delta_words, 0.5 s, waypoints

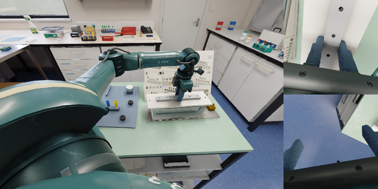R 356 72 71, 0 100 0, -68 0 74, 110. L 188 395 451, 0 100 0, 8 0 -100, 28. Base. Head 47 40. Camera 514, 0 64 77, 100 0 0

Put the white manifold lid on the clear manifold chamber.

R right 0 L down 16 close 27 B500500500 E499500
